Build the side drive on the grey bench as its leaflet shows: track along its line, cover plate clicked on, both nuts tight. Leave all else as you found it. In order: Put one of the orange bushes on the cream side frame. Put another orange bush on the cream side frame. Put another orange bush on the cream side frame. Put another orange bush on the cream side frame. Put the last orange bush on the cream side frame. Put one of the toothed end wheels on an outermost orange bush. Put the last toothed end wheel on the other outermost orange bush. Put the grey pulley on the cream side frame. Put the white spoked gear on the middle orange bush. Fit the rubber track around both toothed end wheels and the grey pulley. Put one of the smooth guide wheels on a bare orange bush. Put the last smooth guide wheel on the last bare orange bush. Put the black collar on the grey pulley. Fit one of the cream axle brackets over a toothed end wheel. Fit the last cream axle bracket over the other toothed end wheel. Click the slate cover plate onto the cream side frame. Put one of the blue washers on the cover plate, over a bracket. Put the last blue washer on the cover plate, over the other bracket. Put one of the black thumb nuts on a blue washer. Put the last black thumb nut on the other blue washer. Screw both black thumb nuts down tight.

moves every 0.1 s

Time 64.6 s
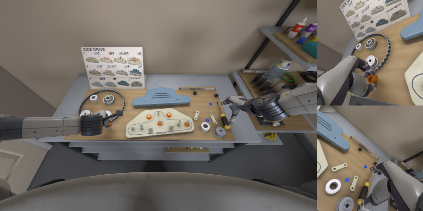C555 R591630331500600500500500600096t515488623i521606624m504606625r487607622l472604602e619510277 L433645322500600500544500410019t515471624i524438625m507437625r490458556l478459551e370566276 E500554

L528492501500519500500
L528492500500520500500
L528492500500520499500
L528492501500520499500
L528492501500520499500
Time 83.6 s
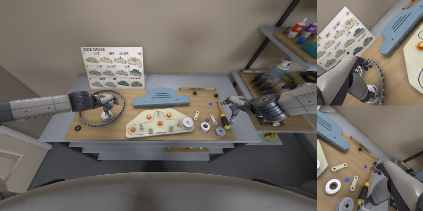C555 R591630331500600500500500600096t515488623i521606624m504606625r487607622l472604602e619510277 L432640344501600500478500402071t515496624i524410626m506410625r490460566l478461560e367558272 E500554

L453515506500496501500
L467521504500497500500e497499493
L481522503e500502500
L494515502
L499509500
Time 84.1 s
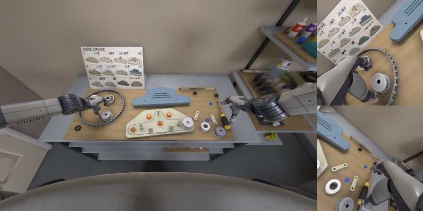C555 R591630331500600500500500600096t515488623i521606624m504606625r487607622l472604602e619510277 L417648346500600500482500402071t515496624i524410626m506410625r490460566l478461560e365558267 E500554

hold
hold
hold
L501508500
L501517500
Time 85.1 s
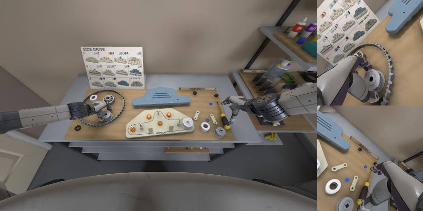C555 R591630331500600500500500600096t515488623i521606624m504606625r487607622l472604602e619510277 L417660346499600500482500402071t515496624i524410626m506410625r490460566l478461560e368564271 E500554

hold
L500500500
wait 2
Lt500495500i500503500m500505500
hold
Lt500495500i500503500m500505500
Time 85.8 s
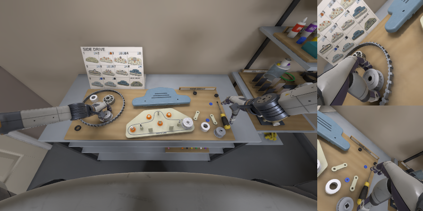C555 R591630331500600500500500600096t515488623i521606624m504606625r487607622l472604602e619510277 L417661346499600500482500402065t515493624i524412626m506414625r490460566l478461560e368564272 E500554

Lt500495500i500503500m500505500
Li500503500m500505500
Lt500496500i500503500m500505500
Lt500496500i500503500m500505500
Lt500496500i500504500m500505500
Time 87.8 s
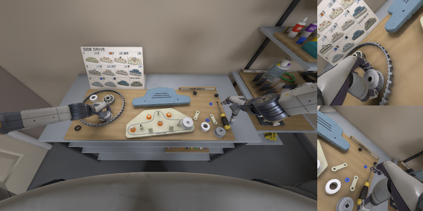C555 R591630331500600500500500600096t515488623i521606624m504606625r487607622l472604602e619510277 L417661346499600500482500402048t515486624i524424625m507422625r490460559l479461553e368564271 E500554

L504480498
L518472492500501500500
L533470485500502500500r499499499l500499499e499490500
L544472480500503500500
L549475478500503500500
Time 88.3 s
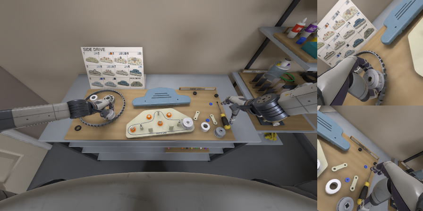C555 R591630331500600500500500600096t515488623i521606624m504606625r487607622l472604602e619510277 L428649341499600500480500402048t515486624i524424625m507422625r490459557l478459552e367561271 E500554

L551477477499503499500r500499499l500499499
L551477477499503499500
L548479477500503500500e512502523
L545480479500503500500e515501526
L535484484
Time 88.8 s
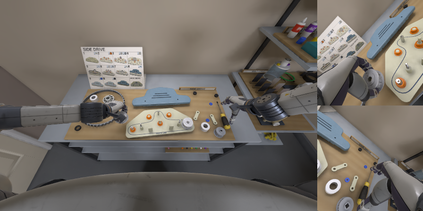C555 R591630331500600500500500600096t515488623i521606624m504606625r487607622l472604602e619510277 L453638329500600500475500403048t515486624i524424625m507422625r490458556l478458551e372562280 E500554

L525489489
L512496494500501500500
L504498498
hold
hold
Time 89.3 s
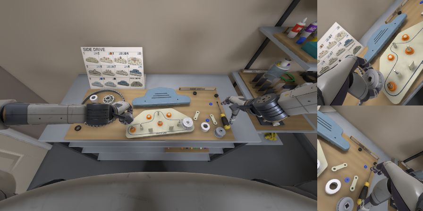C555 R591630331500600500500500600096t515488623i521606624m504606625r487607622l472604602e619510277 L459635326500600500473500404048t515486624i524424625m507422625r490458556l478458551e374562284 E500554

hold
L504506496
L507512490501500501500
L510516486
L510517485501500501500
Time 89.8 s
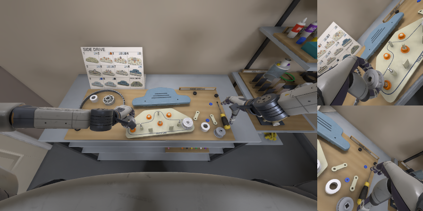C555 R591630331500600500500500600096t515488623i521606624m504606625r487607622l472604602e619510277 L462639322499600501473501404048t515486624i524424625m507422625r490458556l478458551e376566286 E500554

L508517489501500501500
L504515494
L501513498e505506503
L500512500e503503503
L500511500
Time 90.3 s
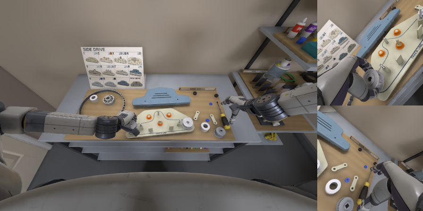C555 R591630331500600500500500600096t515488623i521606624m504606625r487607622l472604602e619510277 L464646320498600502473501404048t515486624i524424625m507422625r490458556l478458551e379570288 E500554

L500511500
L500511500
L500511500
L500511500
L500511500
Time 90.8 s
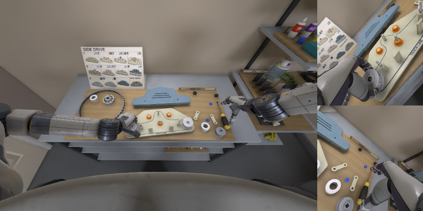C555 R591630331500600500500500600096t515488623i521606624m504606625r487607622l472604602e619510277 L463652320498600502473501404048t515486624i524424625m507422625r490458556l478458551e380573288 E500554

L500510500
L500509500
L500506500
hold
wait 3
Ri501500500r500492501l500499501
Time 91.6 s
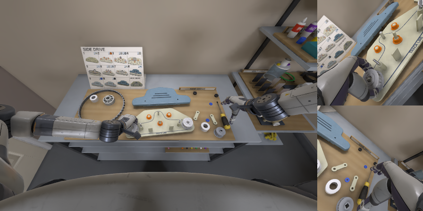C555 R591630331500600500500500600096t515488623i521606624m504606625r487607622l472604602e619510277 L464655320498600502473501404048t515486624i524424625m507422625r490458556l478458551e380576288 E500554

Ri502500500m501500500r500462496l502480507
Rm502500500r502437471l505448498
Ri502500500m502500500r502447450l507438471
Rr502474452l505459452
Rl502486462
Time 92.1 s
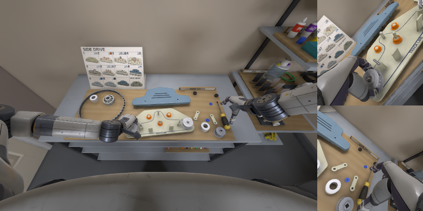C555 R591630331500600500500500600096t515488623i524605624m506606625r489540576l479538578e619510277 L464655320498600502473501404048t515486624i524424625m507422625r490458556l478458551e380575288 E500554

Rr501500491l500500482 Lt503479497i498512498m499510497r500499500
hold
R500500497500502500500t500511501i500485501m500488500r500500498l501501498 Lt501490499i499506499m500505499
R500500493500504500500t500512501 Lt499500500i501500500m501500500r500501500
R500501486500508500500t500514501i500488500m500488500 Lt499502500i501498500m501497500
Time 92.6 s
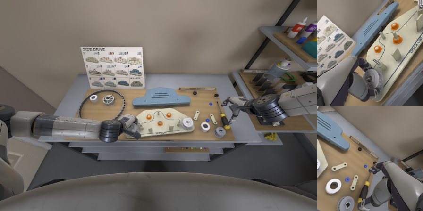C555 R591630329500600500503500600083t515497624i524593626m506597625r490540566l479539560e619510277 L464655320498600502473501404050t516487624i524423625m506422625r490457556l478458551e380575287 E500554

R501503479500511500500t500511500m500489500 Lt499504500i500496500m500496500
R500509474500514500500t500505500i500495500m500495500e506509500 L500495500t500509500i500488500m500490500r500501502l500501501
R500519473500515500500t500504500i500496500m500495500e509520505 L500487500t500509500i499488500m500490501l501503503
R500529477500513500500t500505500l500500499e512532510 L493477501500499500500t500505500i499492500m500493501r500501506l500501504
R500535486500508500500t501518499i499492500m500492499r500500497l500500498e513539511 L481472502500498500500r500501504l500501503
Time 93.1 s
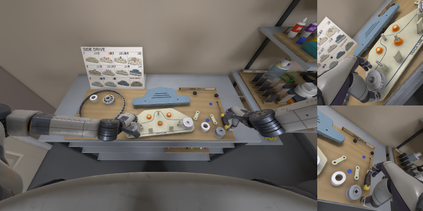C555 R591636318500600500524500597064t515507624i524586625m506587625r490540566l479539560e623517277 L463650320498600502474501404071t515497624i524410626m507410625r490459559l478460553e379573287 E500554

R500532494t500506500i500496500m500497500r500500499l500500499e509536511 L467472503500497500500l500499504
R500524498t500496500i500502500m500501500r500500501l500500501 L455480503500497500500r500500502l501501504
R500514499 L447487503500497499500r500500502l501501504
R499506500500500500500 L445490504499496499500r500500502
Ri500501500 L446490504499496500500r500500502
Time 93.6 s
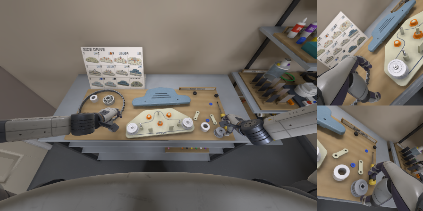C555 R591647316500600500527500596062t515509624i524586625m506586625r490540566l478539560e626529281 L441641322499600501479501402072t515496624i524410626m507410626r490460564l479461559e365561266 E500554

L446489505500496500500r500500502
L446489505500496500500r500500502
L446489505500496499500
L447490504500496499500
L451491504500496500500
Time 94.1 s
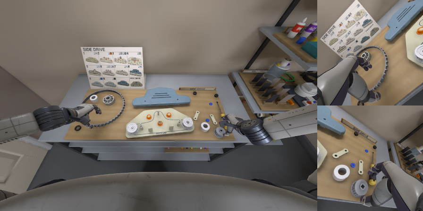C555 R591647316500600500527500596063t515508624i524586625m506586625r490540566l478539560e626529281 L414635324500600501486501401072t515496624i524410626m507410626r490460566l479461559e359554243 E500554

L460492503499497500500
L470494503499498500500
L483496502500498500500
L492499501
L498500500
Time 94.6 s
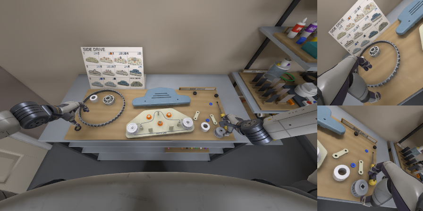C555 R591647316500600500527500596063t515508624i524586625m506586625r490540566l478539560e626529281 L401633325500600501490501401072t515496624i524410626m507410626r490460566l479461559e359553235 E500554

hold
hold
R500509500
R500518499
R501523499e495520514
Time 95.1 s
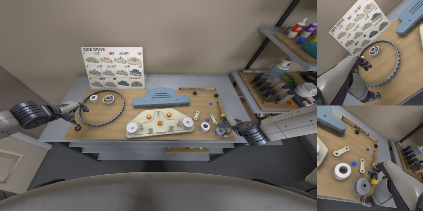C555 R591652316500600500527500596063t515508624i524586625m506586625r490540566l478539560e626532282 L401633325500600501490501401072t515496624i524410626m507410626r490460566l479461559e359553235 E500554

R501518500e473502536
R500509501e469493536
Re481494520
R500500500
hold
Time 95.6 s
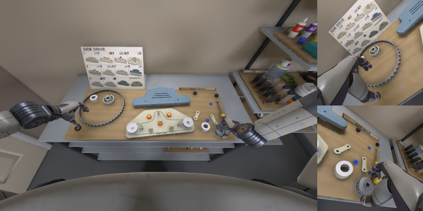C555 R591655316500600500527500596063t515508624i524586625m506586625r490540566l478539560e618532292 L401633325500600501490501401072t515496624i524410626m507410626r490460566l479461559e360553235 E500554

hold
hold
R499491500e505493492
R499483500e511487483
R500479500e514486478
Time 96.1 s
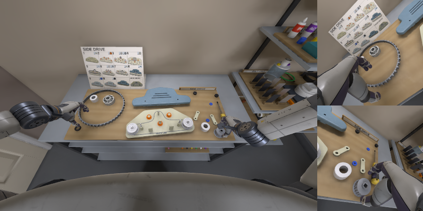C555 R591651316500600500527500596063t515508624i524586625m506586625r490540566l478539560e620530289 L401633325500600501490500401072t515496624i524410626m507410626r490460566l479461559e359553235 E500554

R501482499e513489479
R501489500e508494486
Re503498494
hold
hold
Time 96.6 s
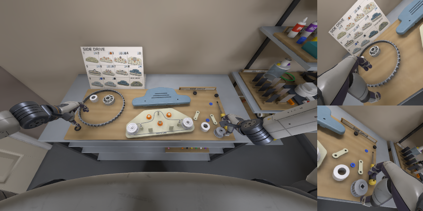C555 R591647316500600500527500596063t515508624i524586625m506586625r490540566l478539560e623527283 L401633325500600501490500401072t515496624i524410626m507410626r490460566l479461559e359553235 E500554

hold
hold
R503499500500500499500
R507497501500501498500
R512494501501502497500e506496490
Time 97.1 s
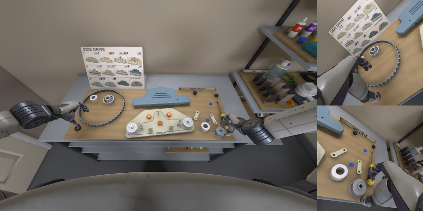C555 R592647316501600500528500596063t515508624i524586625m506586625r490540566l478539560e623526283 L401632325500600501490501401072t515496624i524410626m507410626r490460566l479461559e359553235 E500554

R518492501502503497500e509495484
R523490500502503496500e511494480
R526489500502504495500e511493478
R528488498502505495500e512494474
R529488496502506495500e512495472
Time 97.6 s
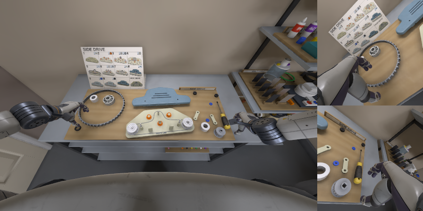C555 R605641316509600503534494594063t515508624i524586625m506586625r490540566l478539560e628524273 L401633325500600501490501401072t515496624i524410626m507410626r490460566l479461559e359553235 E500554

R529488494502506495500e513497469
R528490492502506496500e513502467
R525493491502507497500e514505465
R521495490501507498500e514509464
R516499490500505498500e513514466
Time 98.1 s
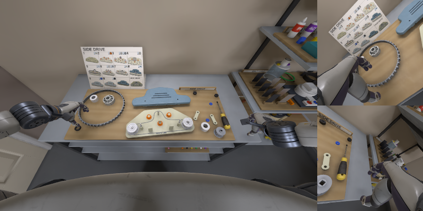C555 R618637312515599505544489589063t515508624i524586625m506586625r490540566l478539560e635524256 L401633325500600501490501401072t515496624i524410626m507410626r490460566l479461559e359553235 E500554

R510502490499504500500e512518467
R504506491499504501500e511523471
R497508493499502502500e510525474
R491510495499500503500e508528478
R486511498499499504500e507529481
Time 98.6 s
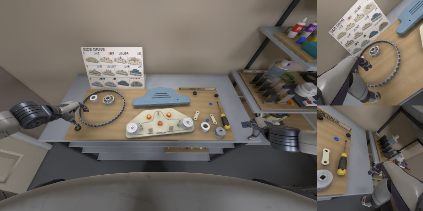C555 R617641308512599502548492588063t515508624i524586625m506586625r490540566l478539560e640535242 L401633325500600501490501401072t515496624i524410626m507410626r490460566l479461559e359553235 E500554

R481512501498498504500e505532488
R477511504498496504500e504529493
R474510507499495504500e503529497
R473508508499494504500e501526501
R473507509499493504500
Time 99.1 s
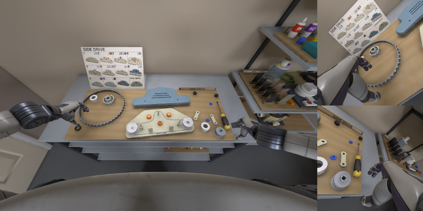C555 R606645311505600501542497591063t515508624i524586625m506586625r490540566l478539560e642550239 L401633325500600501490501401072t515496624i524410626m507410626r490460566l479461559e359553235 E500554

R473506509499493503500
R475504509500493503500
R477502508500493502500e499515508
R481501507500494502500
R483500507500495501500
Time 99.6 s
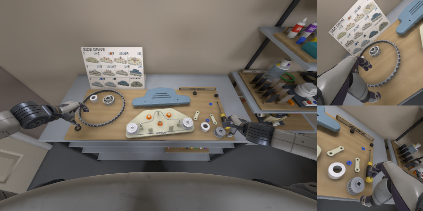C555 R593647315500600500530500595063t515508624i524586625m506586625r490540566l478539560e641559242 L401633325500600501490501401072t515496624i524410626m507410626r490460566l479461559e359553235 E500554

R488501505499496501500
R492500503
hold
hold
hold
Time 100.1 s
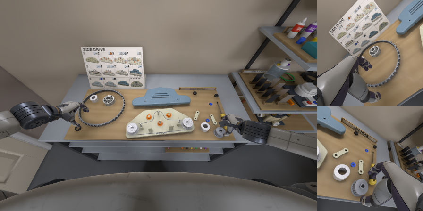C555 R591647316500600500528500596063t515508624i524586625m506586625r490540566l478539560e641562243 L401633325500600501490501401072t515496624i524410626m507410626r490460566l479461559e359553235 E500554

R500509500501499500500
R500518501
R500524500
R500523501
R500521500e498510506
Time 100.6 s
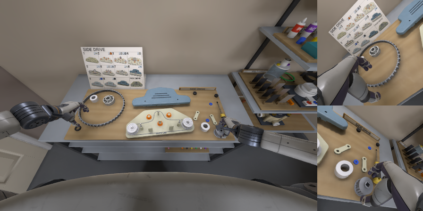C555 R591657316500600500527500596063t515508624i524586625m506586625r490540566l478539560e640567245 L401633325500600501490501401072t515496624i524410626m507410626r490460566l479461559e359553235 E500554

R500517500
R500509500
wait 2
R500500500
hold
Rt500505500i500495500m500495500
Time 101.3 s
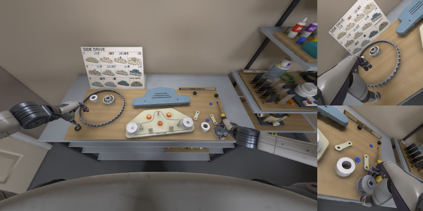C555 R591660316500600500527500596063t515508624i524586625m506586625r490540566l478539560e639569246 L401633325500600501490501401072t515496624i524410626m507410626r490460566l479461559e359553235 E500554

hold
Rt500505500i500495500m500495500
Rt500504500i500495500m500495500
Rt500504500i500495500m500495500
Rt500504500i500495500m500495500
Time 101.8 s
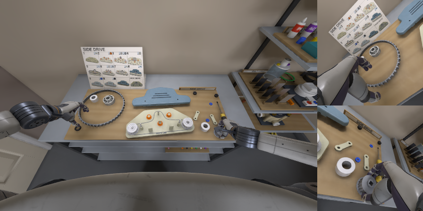C555 R591660316500600500527500596047t515515624i524577625m506577625r490540566l478539560e639569246 L401633325500600501490501401072t515496624i524410626m507410626r490460566l479461559e359553235 E500554

Rt500504500i500495500m500495500
Rt500499500i500495500m500495500
Rt500504500i500498500m500499500
Rt501513498i499496499m500497499r500500497l501500498
Rt501521496i499493498m500494497l501500497
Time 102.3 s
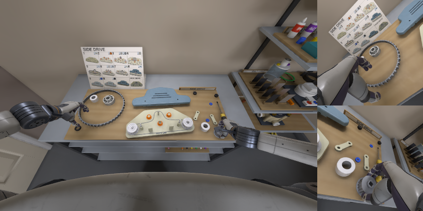C555 R591660316500600500527500596043t515517624i524575625m506575625r490540565l479539559e639569246 L401633325500600501490501401072t515496624i524410626m507410626r490460566l479461559e359553235 E500554

Rt501521496i499491498m500491497r500500497
Rt501520496i499488498m500489497r500500497l501500497
Rr500500497
Rr500500497l501500498
Rr500500497l500500498
hold
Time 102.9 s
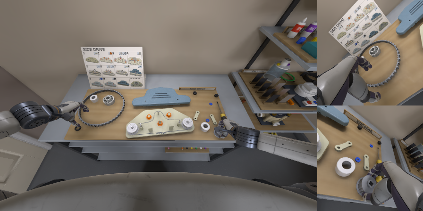C555 R591660316500600500527500596042t515518624i524575625m506575625r490540560l479539554e639569246 L401633325500600501490501401072t515496624i524410626m507410626r490460566l479461559e359553235 E500554

R500498500r500501497l500500498
R500491500
R499481501
R493468503500499500500t502521496r500501499l500501499
R485461506500497500500
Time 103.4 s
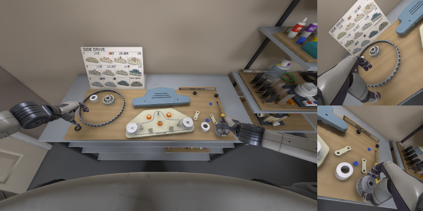C555 R589651317500600501526499597042t515518624i524575625m506575625r490541557l479540552e640566245 L401633325500600501490501401072t515496624i524410626m507410626r490460566l479461559e359553235 E500554

R471466512500494500500
R459477516500491500500r499501499l500501499
R451487519500490500500
R449491521500490500500
R449494521500489500500r500502499l500501500e480533538 L500500500
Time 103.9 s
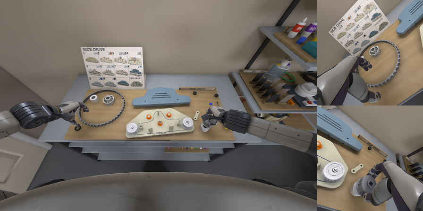C555 R567641325500600500511500599042t515518624i524575625m506575625r490542556l478541551e636576255 L401633325500600501490500401072t515496624i524410626m507410626r490460566l479461559e359553235 E500554

R449494520500489500500
R448494520500489501500
R448494520500490501500
R449494521500490500500
R449494520500489500500
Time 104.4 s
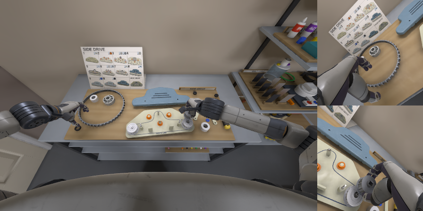C555 R542638336500600500492500600042t515518624i524575625m506575625r490543556l478542551e622590275 L401632325500600501490500401072t515496624i524410626m507410626r490460566l479461559e359553235 E500554

R449494520500489500500e465512537
R449494520500490500500e464509536
R448493521501489500500e461507535
R449494520501489501500e461506531
R451493519501490501500e462503528
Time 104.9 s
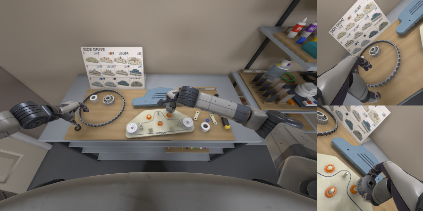C555 R518636345500600500475500597042t515518624i524575625m506575625r490543556l478542551e603595293 L401633325500600501490500401072t515496624i524410626m507410626r490460566l479461559e359553235 E500554

R457494517500492500500e465501524
R467495513500493500500e472499518
R477497509500495500500e482499512
R489499504
hold
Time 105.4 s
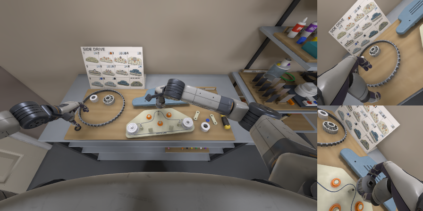C555 R503634351500600500465500594042t515518624i524575625m506575625r490543556l478542551e591595301 L401633325500600501490500401072t515496624i524410626m507410626r490460566l479461559e359553235 E500554

hold
hold
hold
R497506495
R495512491500500501500
R493518487
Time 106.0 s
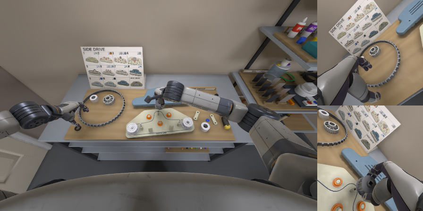C555 R502636349499600500465500594042t515518624i524575625m506575625r490543556l478542551e591596300 L401632325500600501490501401072t515496624i524410626m507410626r490460566l479461559e359553235 E500554

R494518488
R495517491
R498514495
R500512499
R500512500
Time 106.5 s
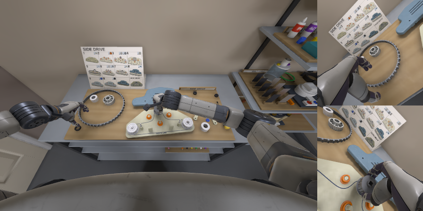C555 R501644346499600500465499594042t515518624i524575625m506575625r490543556l478542551e590600298 L401632325500600501490501401072t515496624i524410626m507410626r490460566l479461559e359553235 E500554

R500511500
R500511500
R500511500
R500511500
R500511500
